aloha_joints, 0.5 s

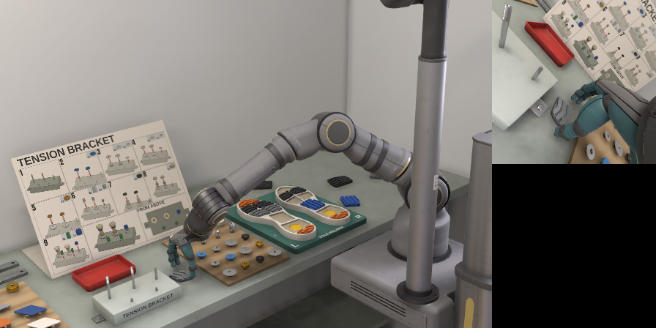R joints -52 48 22 73 -61 59 96, 367 473 27, -1 0 -100, 100 3 -1, 58, tips 13 4 105, 18 74 106, 3 75 105. Torso joints 511. Base. Camera -843 1228 844, 73 -57 -37, -63 -78 -4
[-0.909, 0.842, 0.381, 1.277, -1.056, 1.027, 1.675, 0.72, 0.013, 0.004, 0.105, 0.018, 0.074, 0.106, 0.003, 0.075, 0.105, 0.511, 0.000, 0.000, 0.000]

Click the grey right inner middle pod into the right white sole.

[-0.923, 0.877, 0.367, 1.265, -1.073, 1.006, 1.699, 0.71, 0.013, 0.006, 0.105, 0.018, 0.074, 0.106, 0.003, 0.074, 0.105, 0.511, 0.000, 0.000, 0.000]
